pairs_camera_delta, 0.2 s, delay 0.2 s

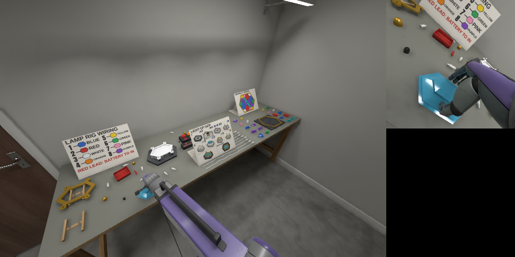R -292 388 852, -1 82 57, -59 -46 66, 60, tips 15 10 122, 21 85 123, 4 85 123, -12 85 120, -28 86 105. Base. Camera 1703, 0 -82 -57

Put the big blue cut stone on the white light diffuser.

position x=+0 y=+0 z=+0 grip=-24 thumb thumb_x=+0 thumb_y=+13 thumb_z=+0 index index_x=+0 index_y=-14 index_z=+0 middle middle_x=+0 middle_y=-14 middle_z=+0 ring ring_x=+0 ring_y=-14 ring_z=+0 little little_x=+1 little_y=-12 little_z=+3 | base forward=+0 left=+0 turn_left=+0.0
